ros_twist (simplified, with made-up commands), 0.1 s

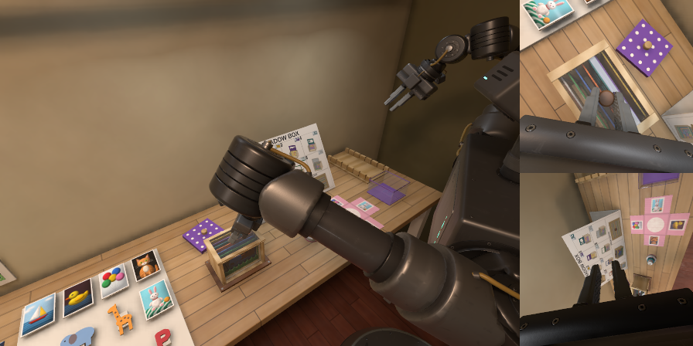R 341 -361 412, 57 8 -82, -79 33 -52, 18. L 610 186 132, 45 18 -88, 36 -93 -1, 22. Base. Camera 202 577 721, 50 -67 -55, -82 -57 -5

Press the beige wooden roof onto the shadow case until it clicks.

right_twist: {linear: {x: 0.000, y: 0.000, z: 0.000}, angular: {x: 0.00, y: 0.00, z: 0.00}}
right_gripper: {position: 0.018}
left_twist: {linear: {x: 0.010, y: -0.003, z: -0.036}, angular: {x: 0.00, y: 0.00, z: 0.00}}
left_gripper: {position: 0.000}
cmd_vel: {linear: {x: 0.000, y: 0.000}, angular: {z: 0.00}}
